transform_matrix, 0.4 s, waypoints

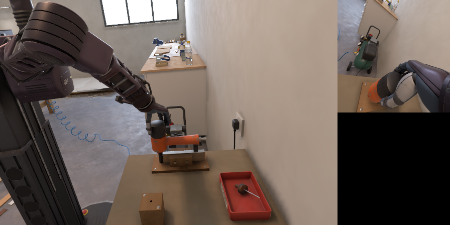R 425 -148 170, 0 0 -100, 68 73 0, 63, tips 13 1 105, 18 76 106, 4 77 106, -11 77 102, -23 77 91. Base. Camera 398 -809 524, 11 90 -41, 98 -15 -9
matrix: -0.730 0.683 -0.003 0.425 0.683 0.730 -0.001 -0.148 0.001 -0.003 -1.000 0.170; gripper: 0.063; thumb: 0.013 0.001 0.105; index: 0.018 0.076 0.106; middle: 0.004 0.077 0.106; ring: -0.011 0.077 0.102; little: -0.023 0.077 0.091
base: 0.000 0.000 0.000

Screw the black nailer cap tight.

matrix: -0.967 0.256 0.000 0.426 0.256 0.967 -0.001 -0.148 0.000 -0.001 -1.000 0.171; little: -0.023 0.078 0.091
